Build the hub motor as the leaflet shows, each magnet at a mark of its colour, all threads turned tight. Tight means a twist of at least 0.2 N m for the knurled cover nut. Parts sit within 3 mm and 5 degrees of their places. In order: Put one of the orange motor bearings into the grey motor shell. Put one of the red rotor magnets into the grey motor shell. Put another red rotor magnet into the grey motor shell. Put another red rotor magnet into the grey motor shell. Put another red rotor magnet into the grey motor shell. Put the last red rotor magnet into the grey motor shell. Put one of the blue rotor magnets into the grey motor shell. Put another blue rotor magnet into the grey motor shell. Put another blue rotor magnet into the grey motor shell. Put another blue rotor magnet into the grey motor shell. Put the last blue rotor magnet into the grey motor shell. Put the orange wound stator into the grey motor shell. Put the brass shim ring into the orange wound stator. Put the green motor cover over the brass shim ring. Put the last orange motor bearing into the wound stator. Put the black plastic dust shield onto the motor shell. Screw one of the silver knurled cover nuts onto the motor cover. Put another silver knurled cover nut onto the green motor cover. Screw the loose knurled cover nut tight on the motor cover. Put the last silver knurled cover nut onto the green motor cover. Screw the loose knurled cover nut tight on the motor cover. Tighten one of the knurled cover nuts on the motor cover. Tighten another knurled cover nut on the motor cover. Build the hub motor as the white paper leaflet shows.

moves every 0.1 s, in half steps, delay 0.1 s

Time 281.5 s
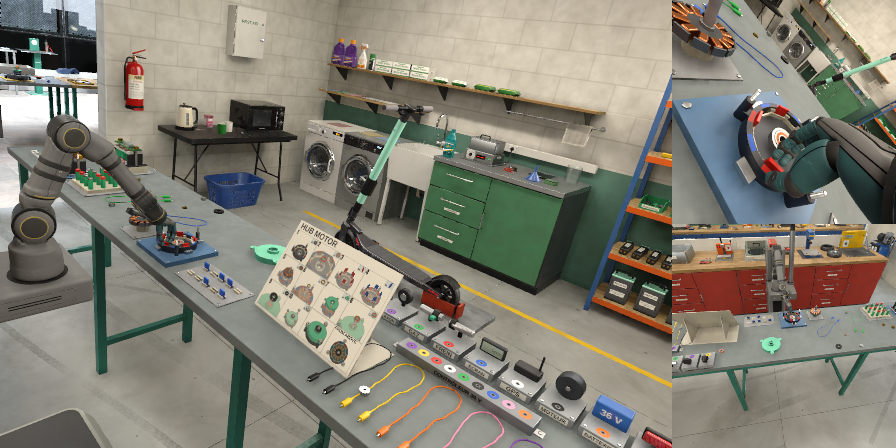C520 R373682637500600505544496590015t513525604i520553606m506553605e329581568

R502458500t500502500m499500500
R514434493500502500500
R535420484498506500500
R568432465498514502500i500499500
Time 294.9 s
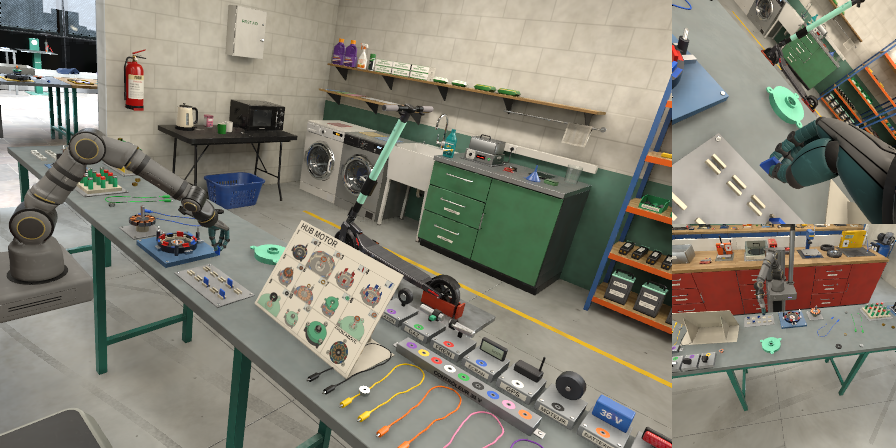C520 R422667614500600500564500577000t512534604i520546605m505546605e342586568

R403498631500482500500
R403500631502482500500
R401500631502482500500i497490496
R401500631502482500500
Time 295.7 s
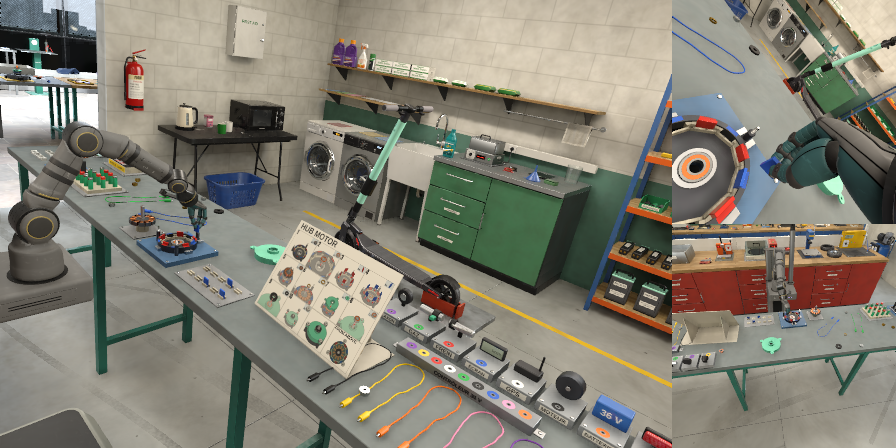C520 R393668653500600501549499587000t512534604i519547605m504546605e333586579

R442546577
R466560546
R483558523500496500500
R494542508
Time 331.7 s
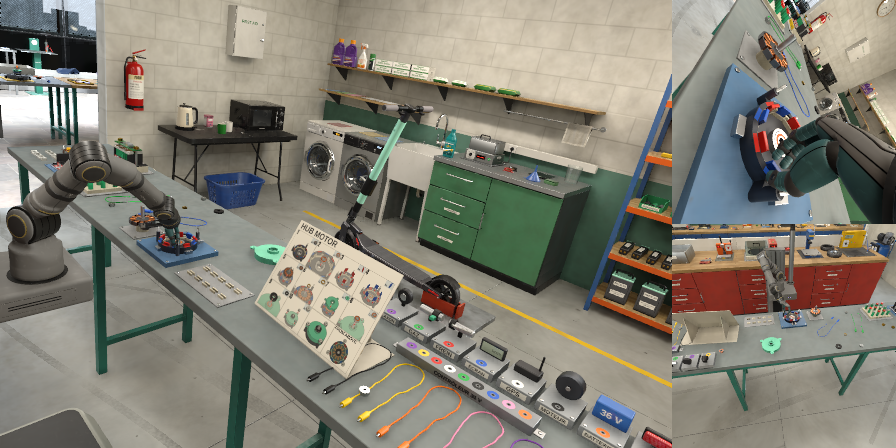C520 R381682636518598513478492597012t513526604i519552605m504551605e355594546

Rt498501500e524530467
R502488500e518524471
R502466500
R502436500
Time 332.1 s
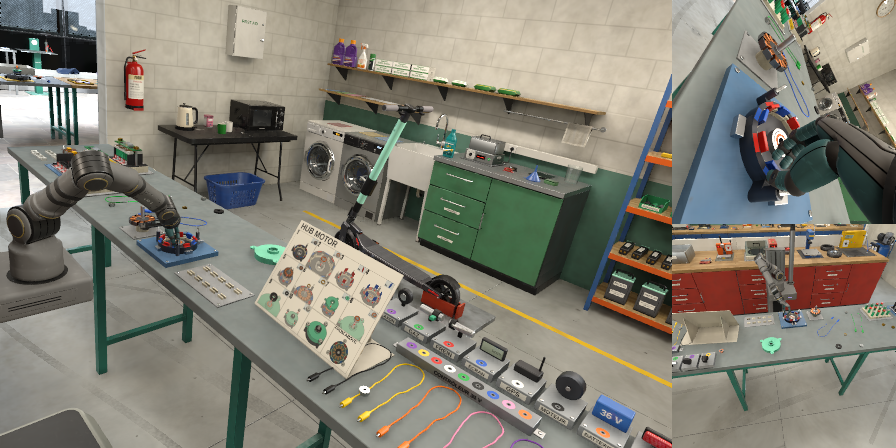C520 R382682636518597513478491597011t512528604i519552605m504551605e357597542

R500410500500500502500
R496398506500506508500t501500500
R485404517497520522500t502499500m501501500
R472426533494534538500
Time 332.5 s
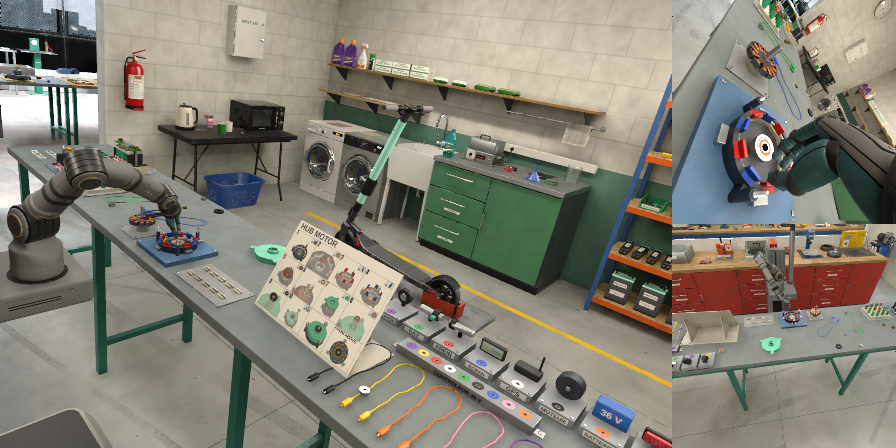C520 R381669636517598512479491597011t511528604i519552605m504551605e352593540

R462452546493546552500i501500500
R453476552497554562500
R451490554501558566500
R451498554506562568500
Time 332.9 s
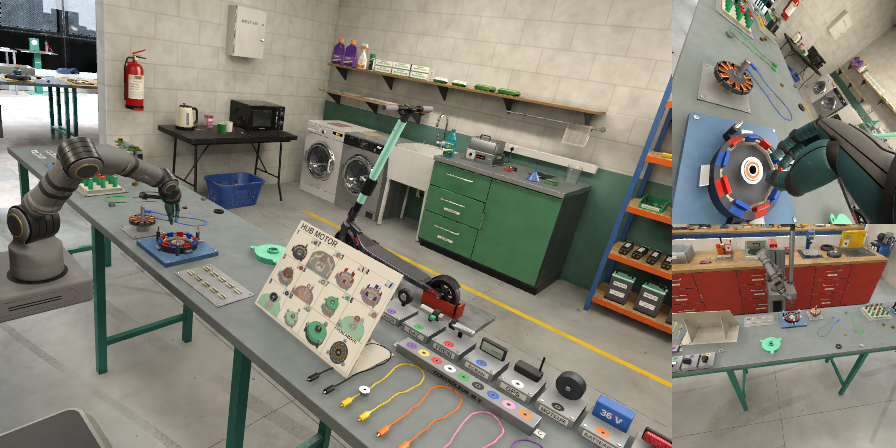C520 R375662642494599508504492600012t513527604i520552605m505552605e349589547

R449502553513562567500
R449504551519562567500
R447504549525562565500
R447504549529562564500
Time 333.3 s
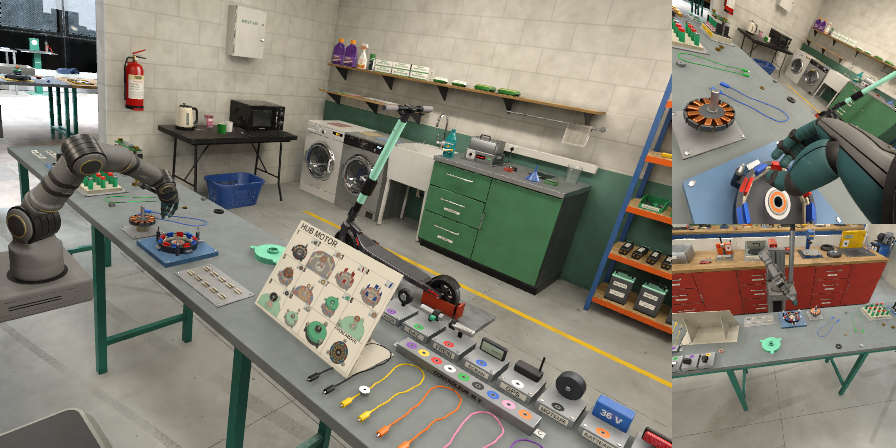C520 R366662650464591521538494592012t513527604i520552605m505552605e350589549

R445504547533562560500
R445506547539560556500
R443506547543560552500
R441506547550562549500
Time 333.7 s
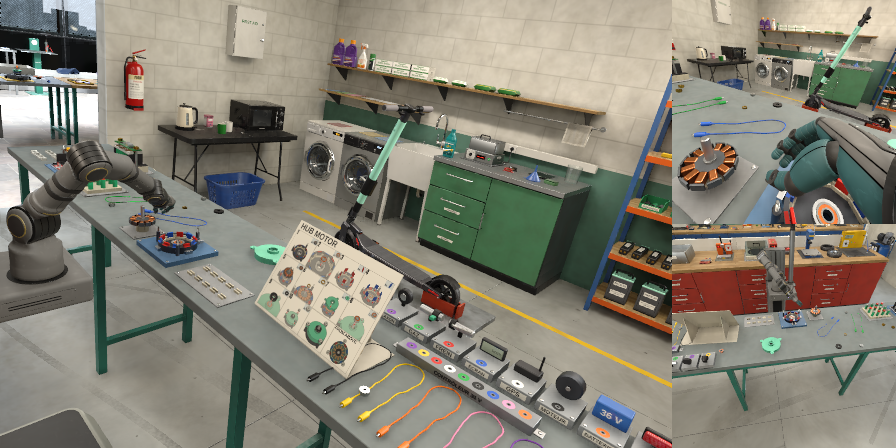C520 R357662659450571549567496574012t513527604i520552605m505552605e358597546

R440506547552562545500
R438506547556562541500
R437506549558562535500e576698576
R437506549562562531500e544692618
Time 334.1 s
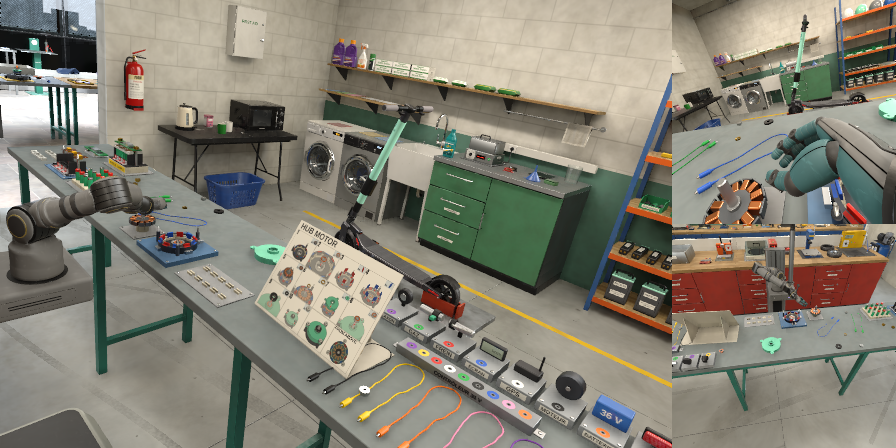C520 R349662667457543579587497549013t513527604i520552605m505552605e373623548

R437508551565564525500
R440518543561558521500
R452536532547544514500
R469546518530528508500
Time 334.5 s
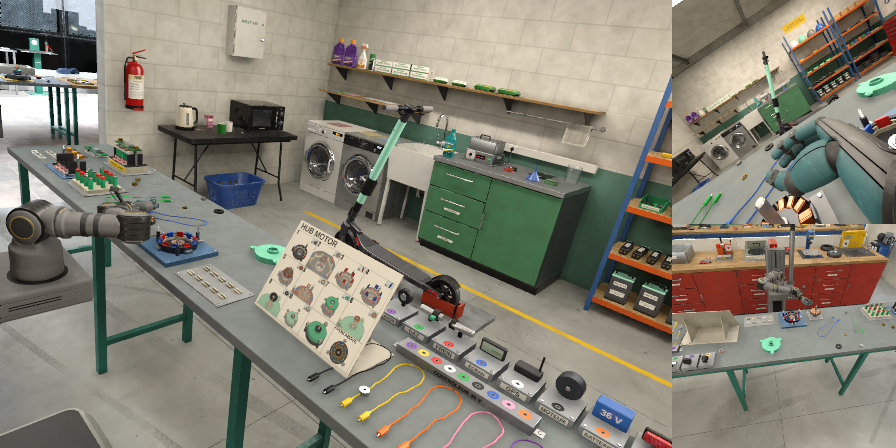C520 R340662675481510598598499519013t513527604i520552605m505552605e374647570

R486536507
hold
hold
R502502500502502500500
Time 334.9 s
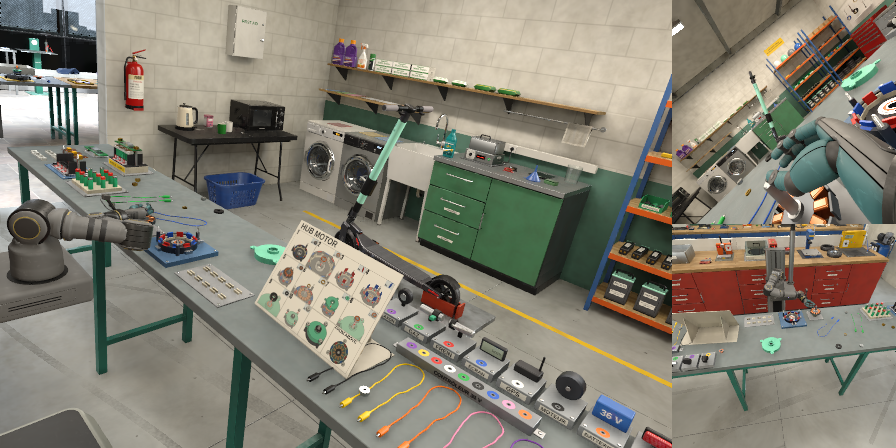C520 R337667677489500599599500511013t513527604i520552605m505552605e371652575

hold
hold
hold
Rt502500501i500503501
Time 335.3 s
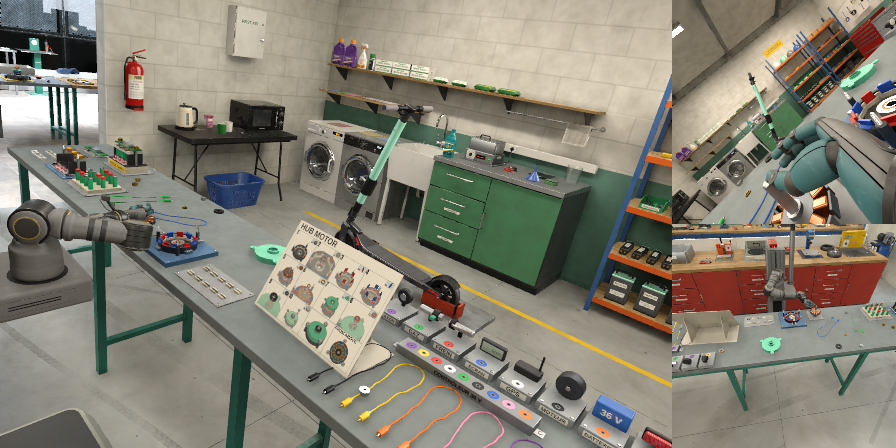C520 R337667677490500600600500510013t513527604i520552605m505552605e371652576

Rt519508499i501515502m501509503
Rt536523490i502540496m501528505
Rt539538476i502555484m500553497
Rt523546465i501550476m498560483
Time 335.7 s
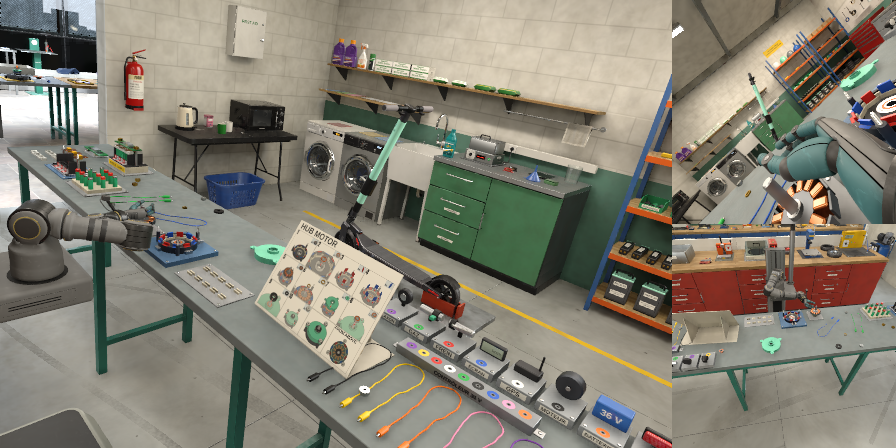C520 R337667677490500600600500510027t548546596i522589603m506581610e371652576

Rt499541466i500529481m498548475
Rt490527478i500513489m498526481
Rt495510491i500503497m499507493
Ri499490507m500494504
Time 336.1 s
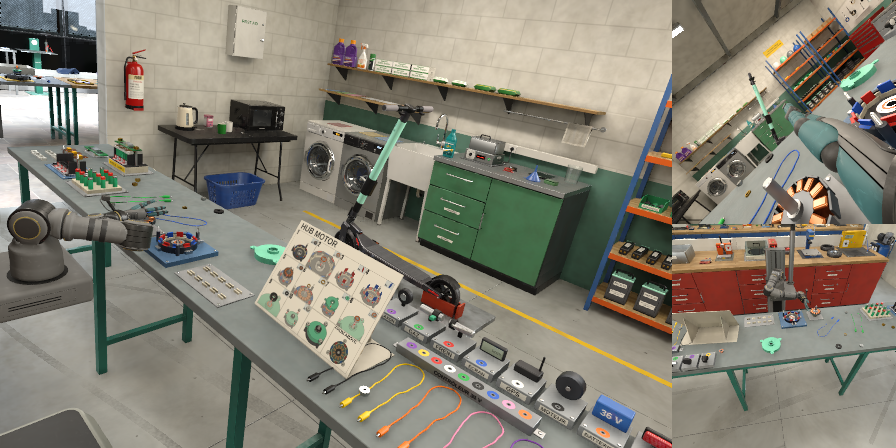C520 R337667677490500600600500510025t551586563i523619584m504627587e371652576

Rt502498502i498469512m500475513
Rt503496503i497457505m500458509
Rt504496503i498463496m500455500
Rt501498501i499480494
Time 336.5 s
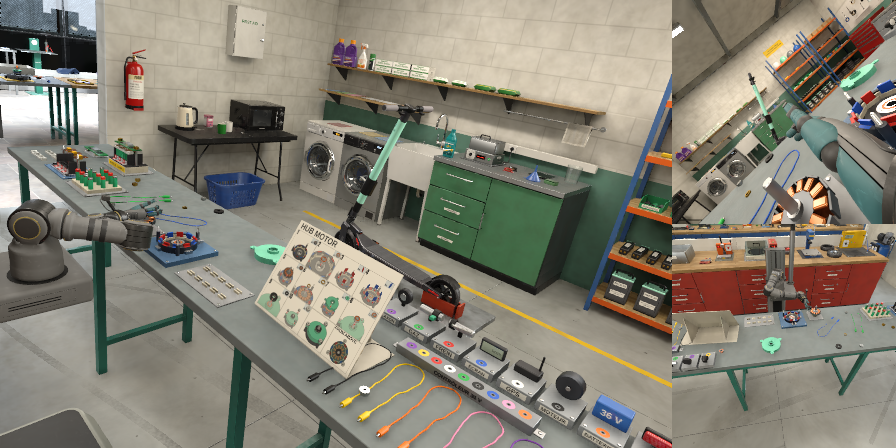C520 R337667677490500600600500510000t554582565i520575592m504585599e371652576

Rt501498501i500492496
Rt500499501m500495498
hold
R498502506i499490494m500488493
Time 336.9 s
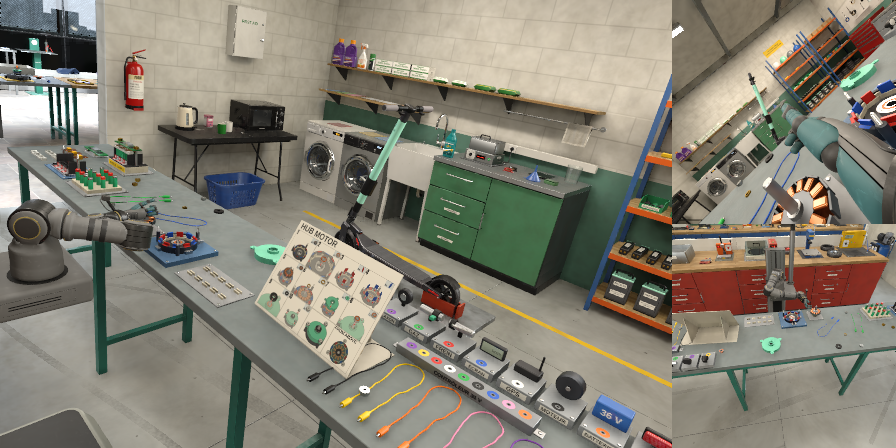C520 R337667677490500600600500510000t554581567i520568588m504571594e371652576

R493510526i499489494m500487493
R487516549i500490494m500489493
R482522569498500500500i500498498m500497498
R478522575t499500500i500498498m500497498
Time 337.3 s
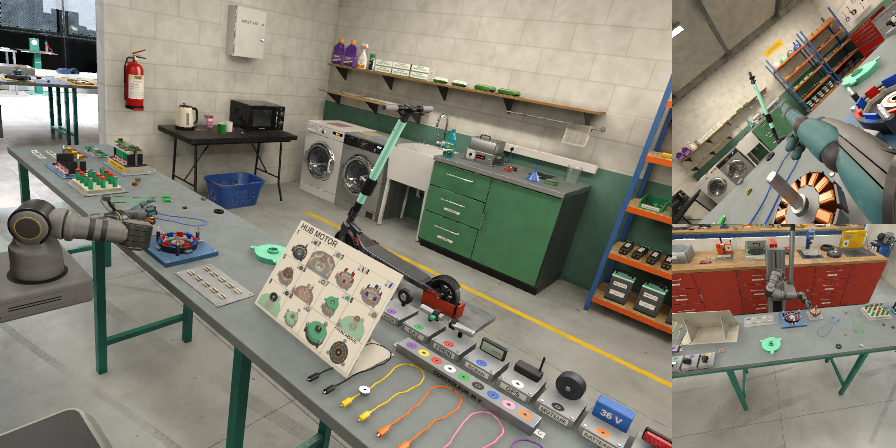C520 R336669683490500600600500510000t554581567i519556582m504558586e369654581

R477520567t498501500i500497498m500497497
R475514555t498501500i500496497m500496497
R476510545t501499500i500498499m500498499
R478506535t501499500
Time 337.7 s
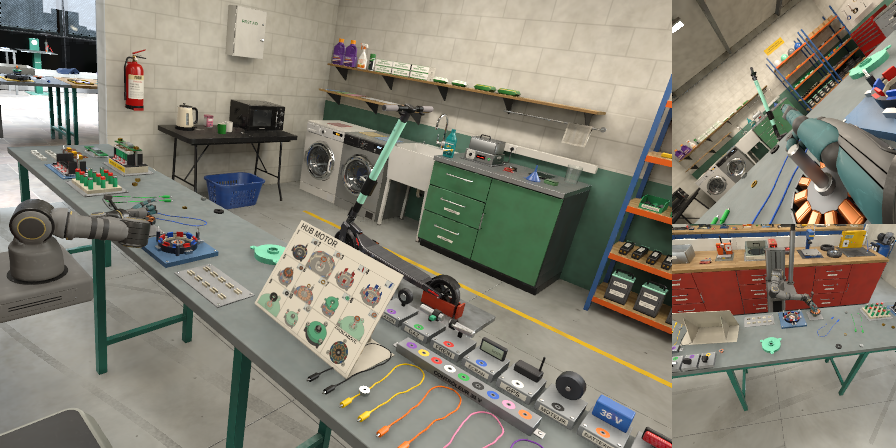C520 R332672692490500600600500510000t553581567i519553579m504555584e364656589

R485502523
R491500512
hold
hold
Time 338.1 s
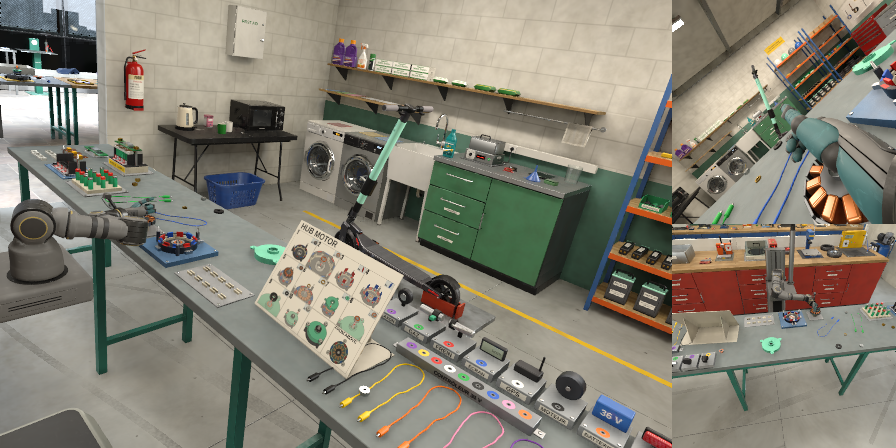C520 R330673695490500600600500510000t554580567i519553580m504555584e362656592

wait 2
Ri500498497m500498497
Ri500494492m500493491
Ri500494492m500494491
Ri500495491m501494491
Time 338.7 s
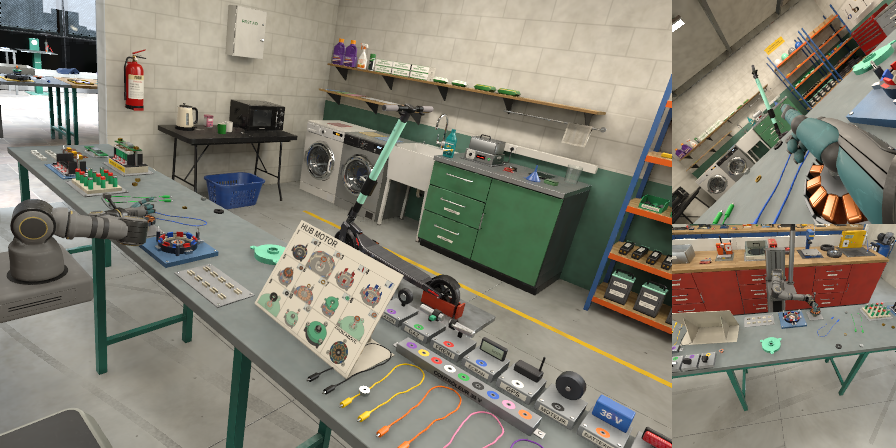C520 R330673695490500599599500510000t554580567i519549573m504549576e362656592

Ri500495491m501495490
Ri500495491m500494490
Ri500495491m500495490
Ri500499498m500498497
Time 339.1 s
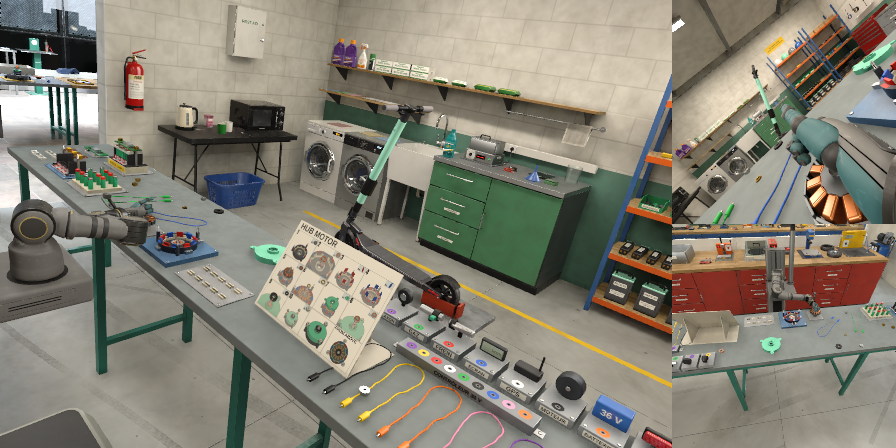C520 R330673695490500599599500510000t554580567i519543562m504543564e362656592

Ri500500499
Rt498501500i500500499m500500498
Rt497502500i500500498
Rt496502499i500500497m500500496
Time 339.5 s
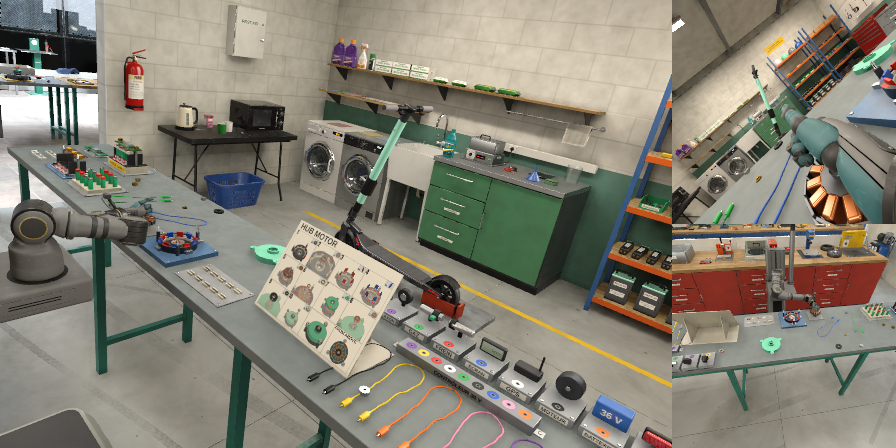C520 R330673695490500599599500510000t553581567i519542560m504542562e362656592

Rt496502499i500500496m500500495
Ri500500496
Rt497501500i500500496m500500495
Rt497501500i500500496m500500495
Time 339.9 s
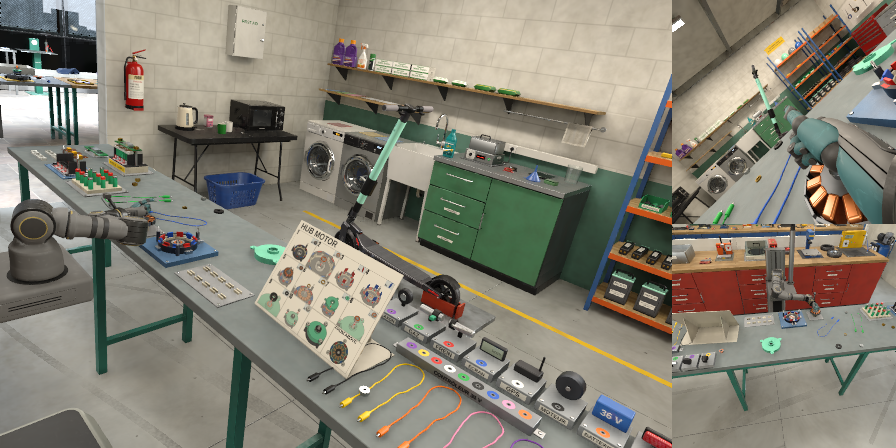C520 R330673695490500599599500510000t549583566i519542556m504542557e362656592

Ri500501496m500501495
Ri500501496m500501495
Ri501501496
Rm500501495
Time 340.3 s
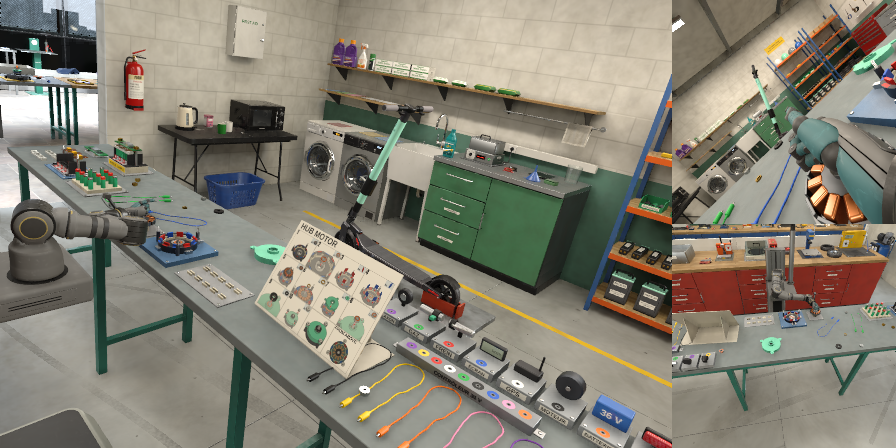C520 R330673695490500600600500510000t547584566i519542552m505541553e362656592

Ri500501496
Ri500501496m500501495
hold
Ri500501496m500502495
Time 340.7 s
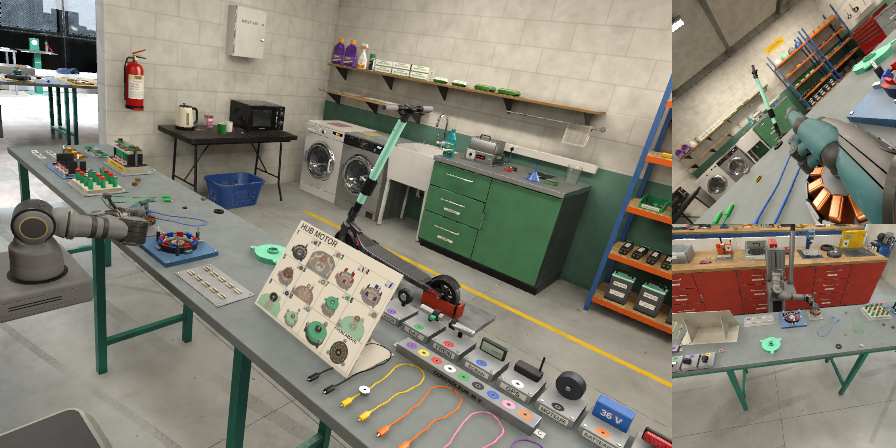C520 R330673695490500600600500510000t547584566i519541550m505540550e362656592

Rm500502495
Ri500501496
Rm500502495
hold
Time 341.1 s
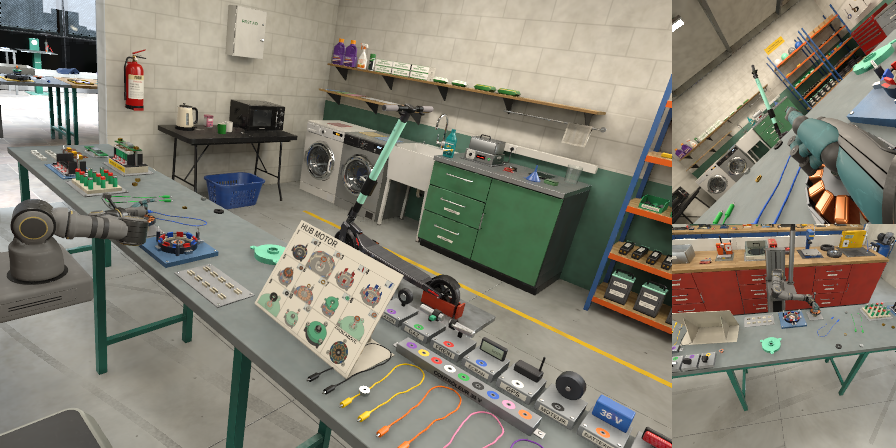C520 R330673695490500599600500510000t547584566i519540549m505539547e362656592

R502496496
R502494498t502499500
R500486498t504498501
R500480498t505498501
R500468498t502499500
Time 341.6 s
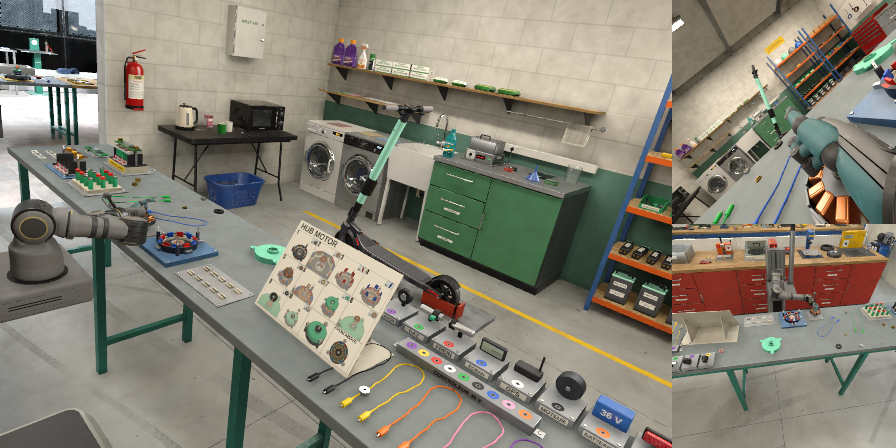C520 R330672695490500599599500510000t549583566i519539548m505538545e362656592

R502458496t499501500
R504442496t497502499e511484491
R508430492t496502499e515476487
R529428479496500498500t497501499
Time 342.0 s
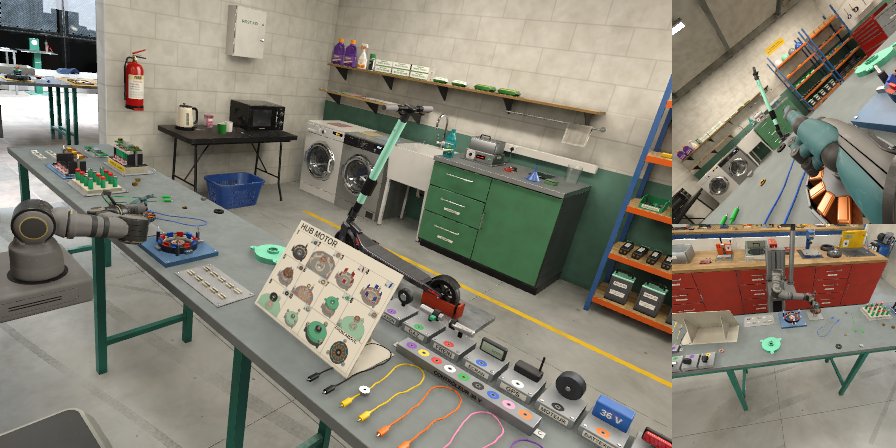C520 R330667695490499600600500510000t549583566i519539548m504538545e363654591

R554434461
R581454442
R602470427
R612486420t499500500
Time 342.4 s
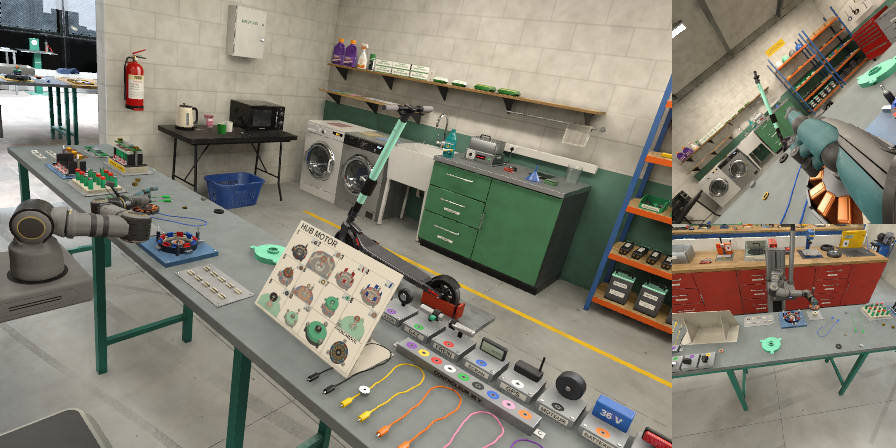C520 R338658690490500600600500510000t547584565i519539548m504538545e370649581

R618492416e545478362
R621496414
R621496414
R621500414
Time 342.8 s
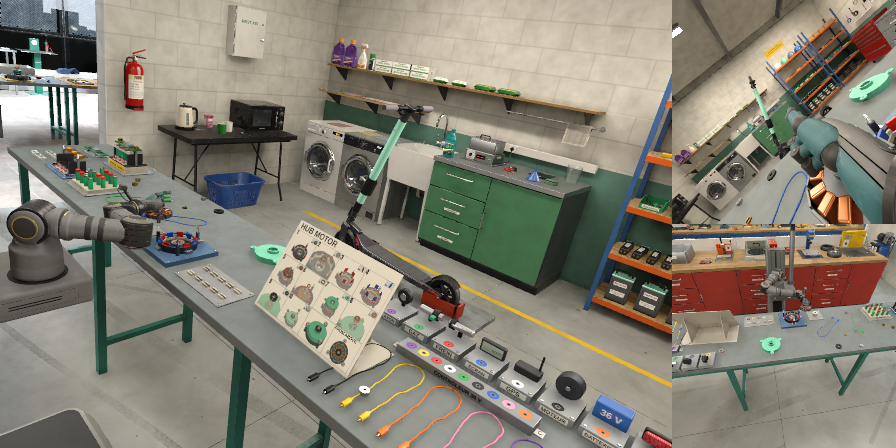C520 R356657678490500599599500510000t546584565i519539548m504538545e376646561

R619504414
R598520429
R569538449
R537540472496500500500
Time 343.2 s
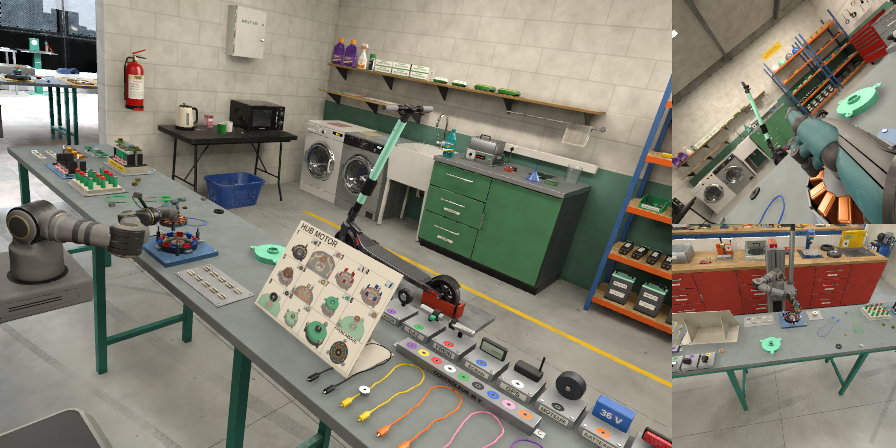C520 R372658666490500599599500510000t546584565i519539548m504538545e375644543

hold
R506512494
hold
hold
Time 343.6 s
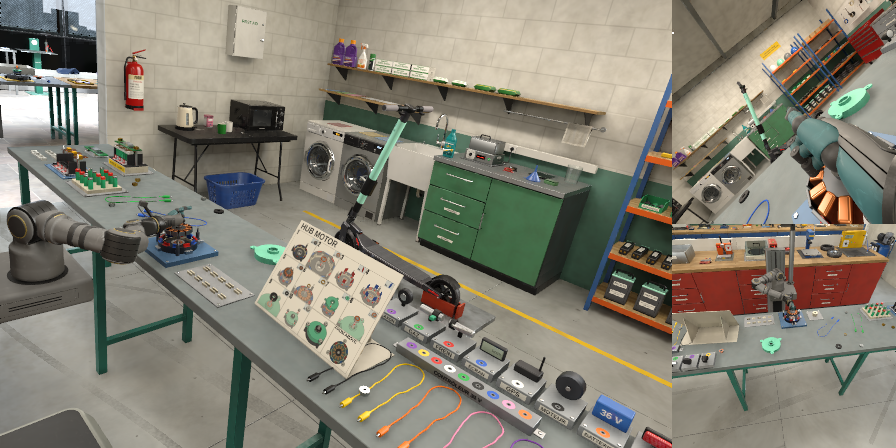C520 R376663664490500599599500510000t546584565i519539548m504538545e375646542

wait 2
R500500500496500500500
R500504500496498502500
R500508500
R500512500
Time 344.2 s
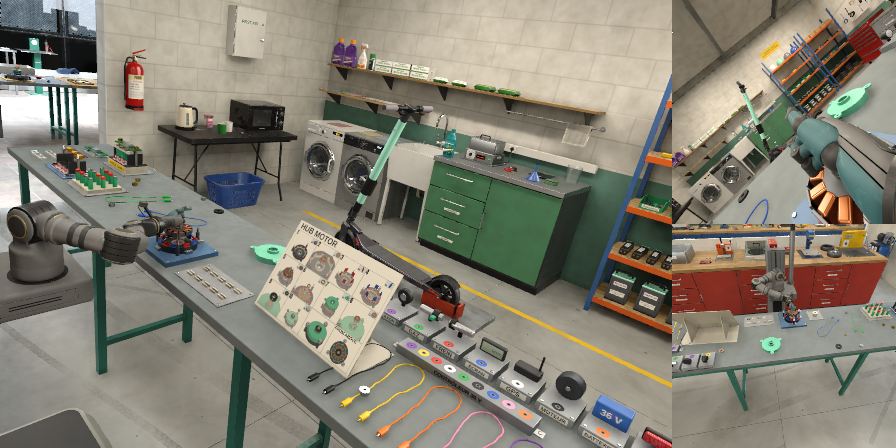C520 R376664664490500599599501510000t546584565i519539548m504538545e375647542

R500512498498500502500
R500512498
R500512498
R500512498
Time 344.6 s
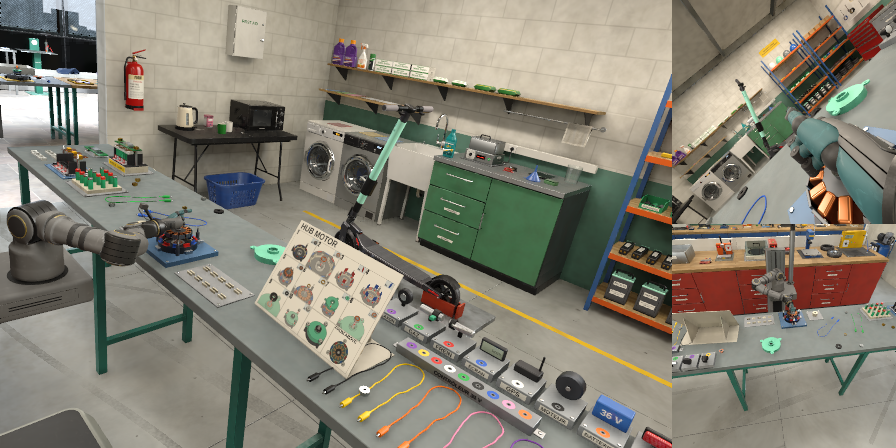C520 R376666664489500599599502511000t546584565i519539548m504538545e375648542

R500512500
R500512500
R500512500
R500512500
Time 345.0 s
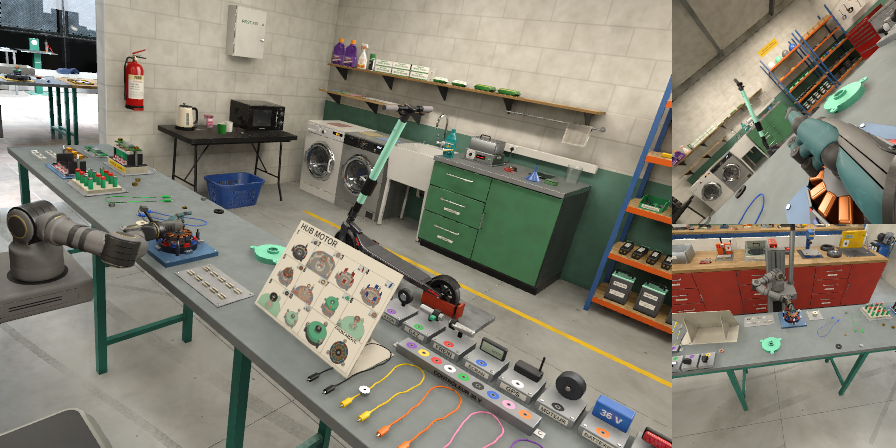C520 R376668664489500599599502511000t546584565i519539548m504538545e375649542

R500512500
R500514500
R500514498
R500514498
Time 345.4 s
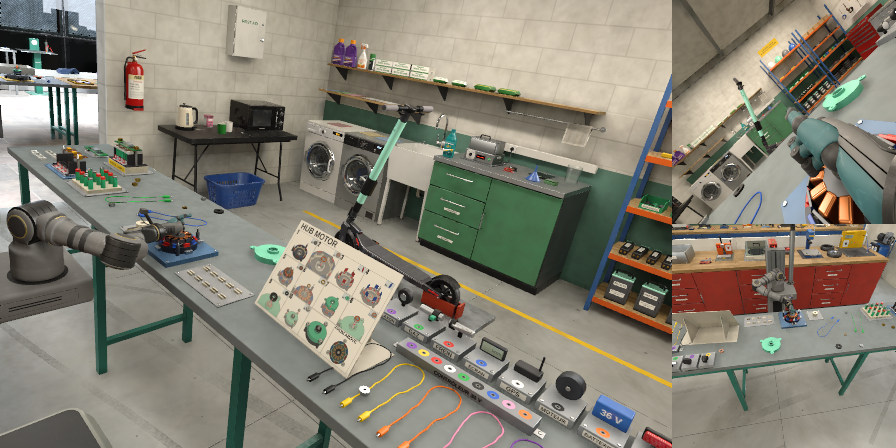C520 R376671664489500599599502511000t546584565i519539548m504538545e375651542

R500512498
R500512500
R500508500
hold
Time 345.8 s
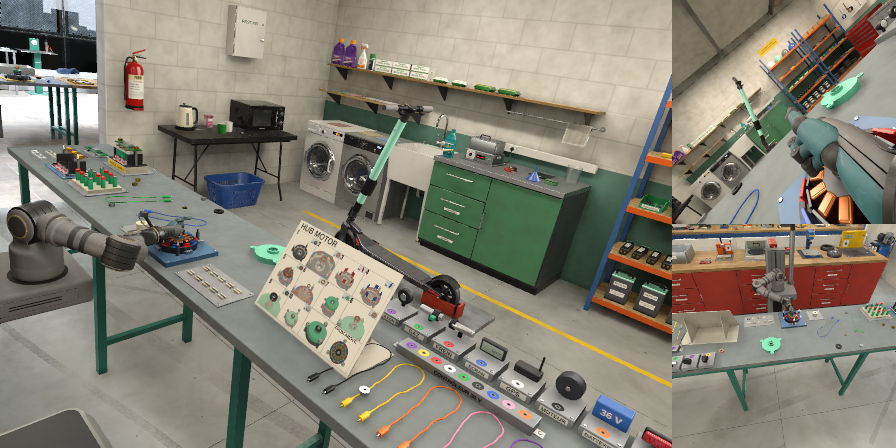C520 R376673664489500599599502511000t546584565i519539548m504538545e374652542

hold
hold
hold
R500498500498500500500
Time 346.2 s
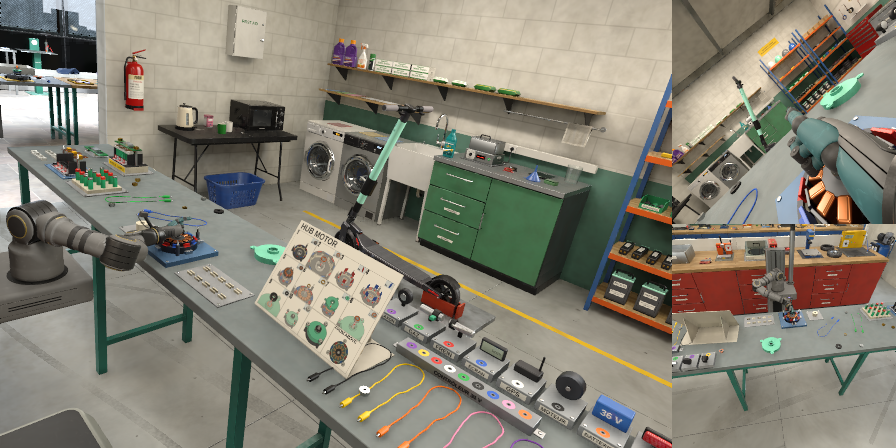C520 R376673664489501599599502511000t546584565i519539548m505538545e375651542

hold
hold
hold
R500496500496500500500
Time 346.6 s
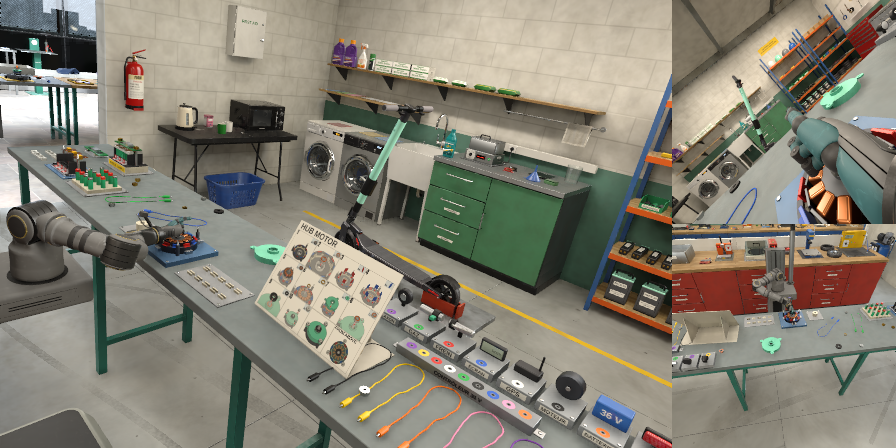C520 R376673664489502599599502511000t546584565i519539548m505538545e375651542

hold
hold
hold
hold
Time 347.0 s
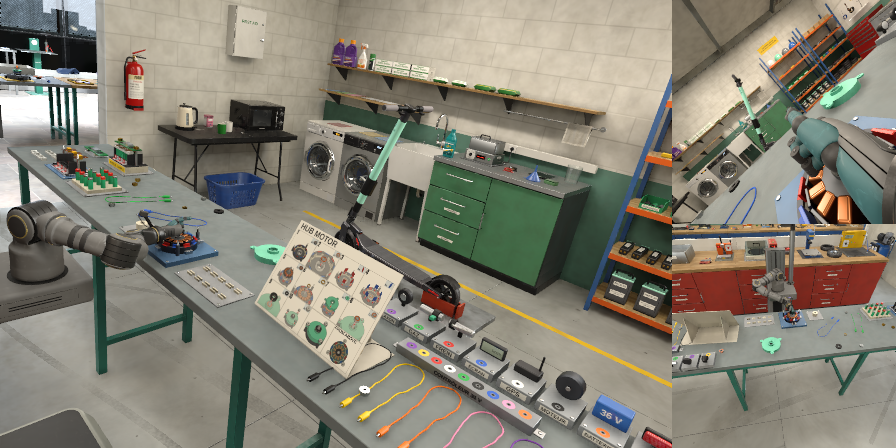C520 R376673664489502599599502511000t546584565i519539548m505538545e375651543

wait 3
R500500498500500500500i501502496m500503496
Rt501500500i501501499m500501500
Rt504499501i500502510m500501514
Rt506497501i499507521m500507527
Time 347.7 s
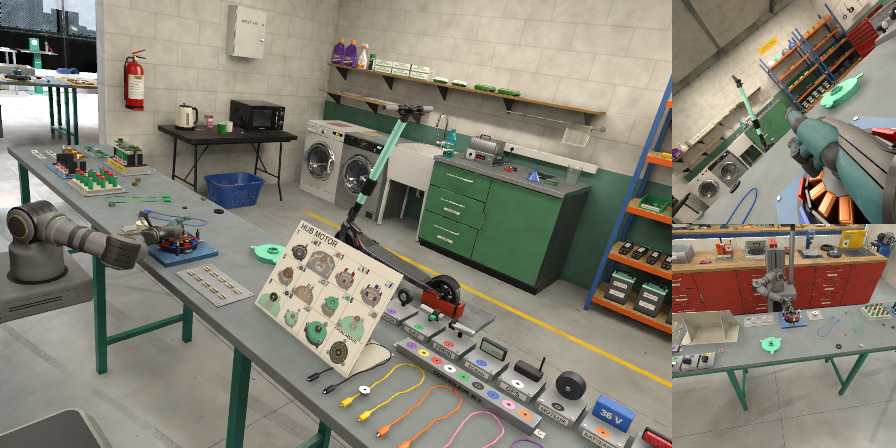C520 R376673664489501599599502511000t547584565i519538548m504537545e375651542

Rt506497501i500510522m500510527
R500500502t505498501i501508515m499512518
Ri501505507m500508509
Ri500502502
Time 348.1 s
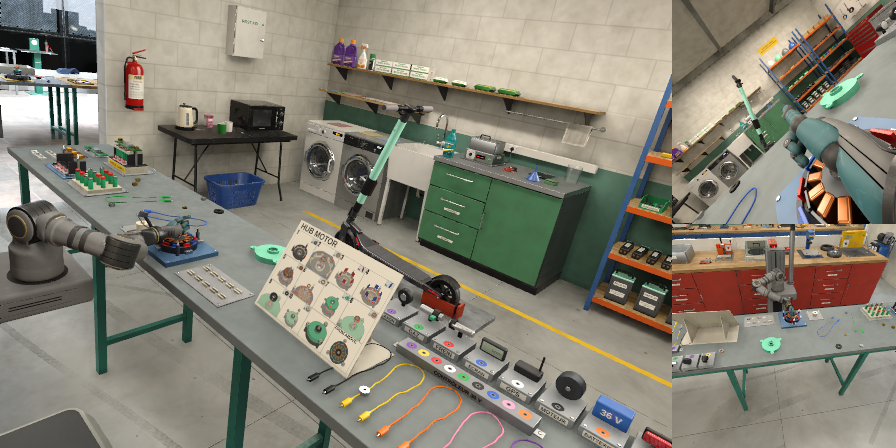C520 R376673663489502599599502511000t554581567i519547572m504547574e375651542

Rm500501501
R500480502504500500500
R502454502t501499500
R502428500t499500500
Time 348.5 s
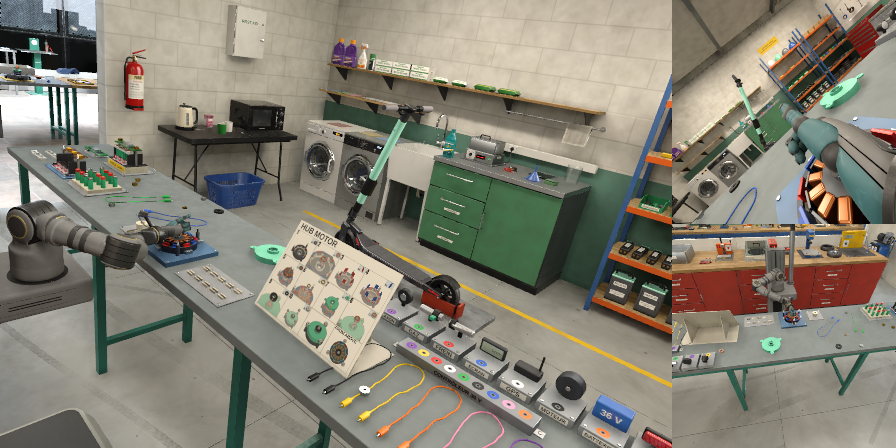C520 R376672664489502599599502511000t555580567i519548573m504549576e375650542

R502416500
R500430500
R500454502
R500478500
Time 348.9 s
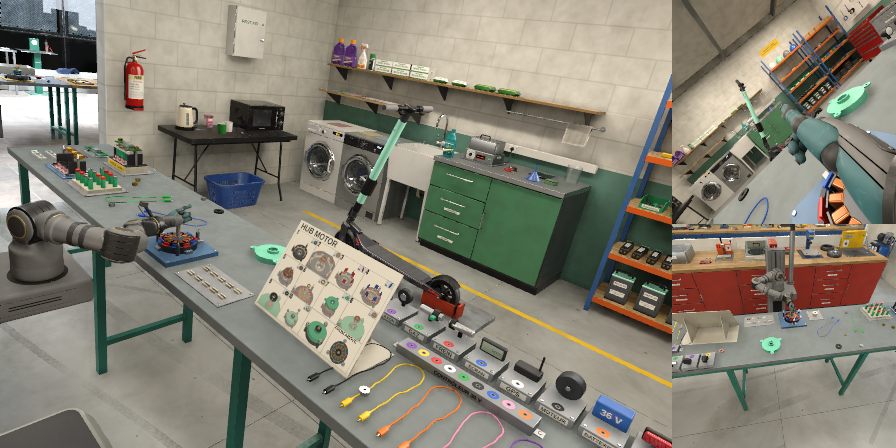C520 R376661664489501599599502511000t554580567i519548573m504549576e375643541

hold
hold
hold
hold
Rt504496502i500500505
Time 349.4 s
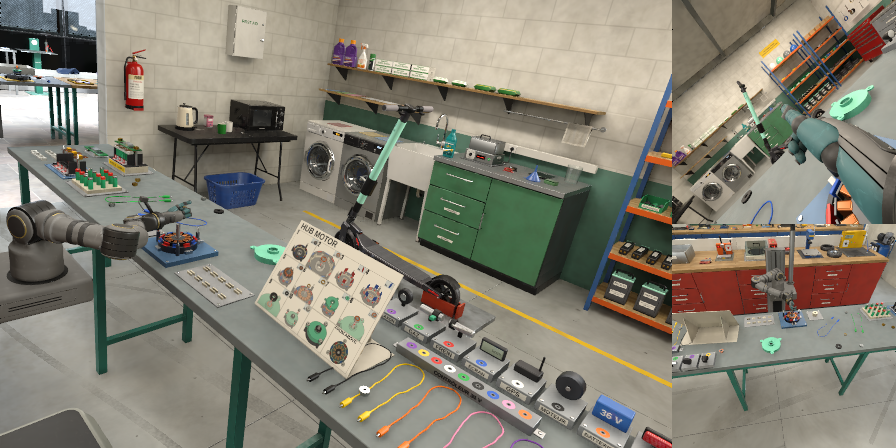C520 R376659664489500599599502511000t554580567i519548573m504549576e375643541

Rt511477515i499506520m500496498
Rt502451530i497522531m500492493
Rt475429535i497538524m501491490
Rt452430522i495534509m501492490
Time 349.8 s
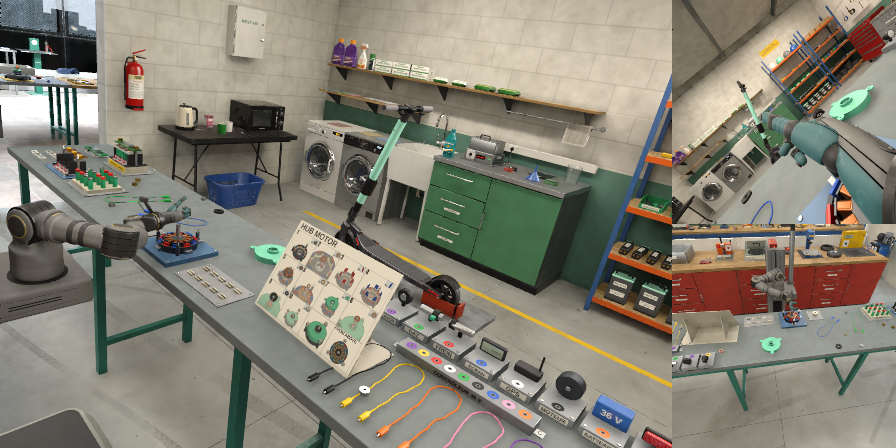C520 R376659664489500599599502511006t558537596i517570605m504542570e375643541

Rt457457509m501495493
Rt474476498m500497496
Rt489490497
Rm500499499
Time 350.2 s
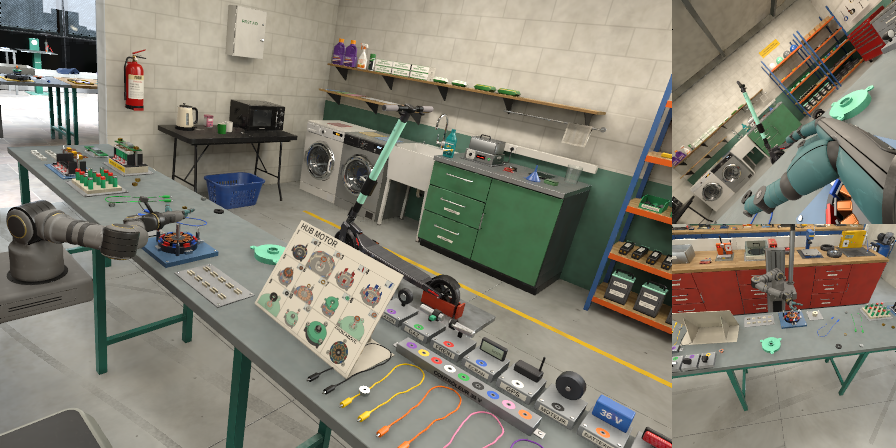C520 R376659664489500599599502511058t515492604i513589604m505537563e375643541

hold
B504505500
B511515501
B520527501
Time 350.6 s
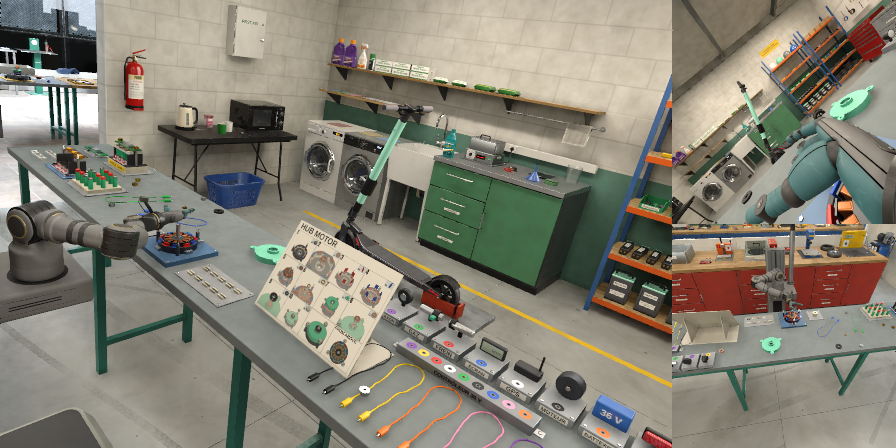C520 R375659665489500599599502511060t513490603i513589604m505537563e375643544

B528537501
B534545502
B538550502
B540554502
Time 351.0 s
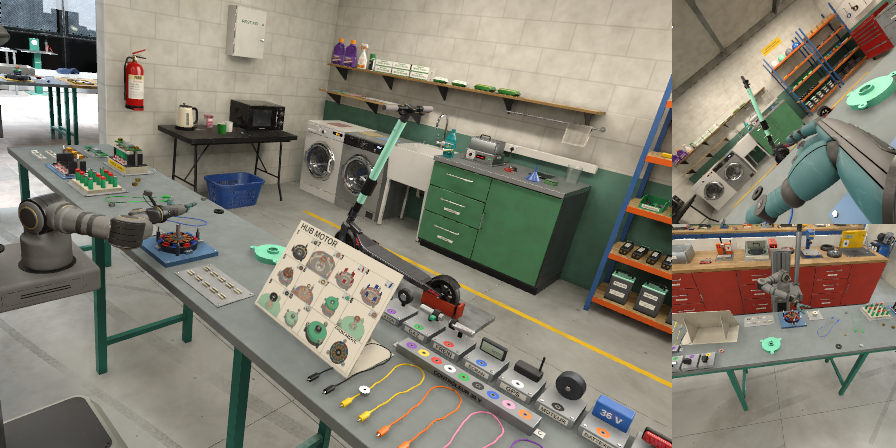C520 R371659687489500599599502511060t512490603i513589604m505536562e371643565

B541554502
B540553502
B536548502
B531541502
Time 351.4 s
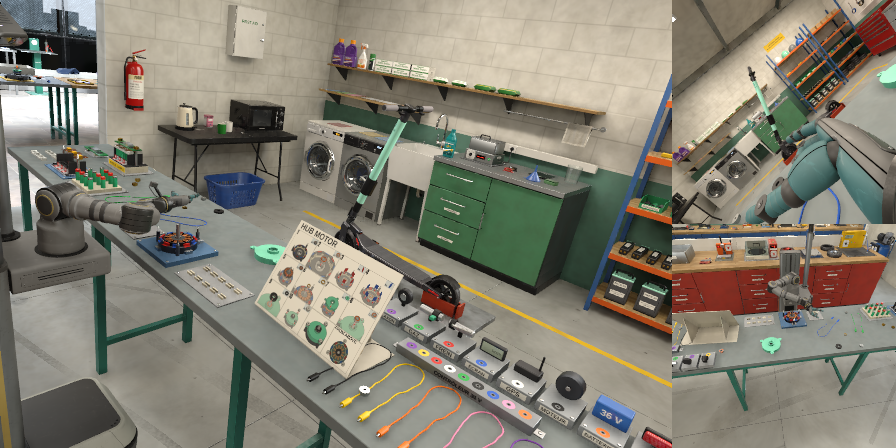C520 R366660714488501599599502512060t512490603i513589604m505536562e367643591

B524532502
B516521501
B507510500
hold
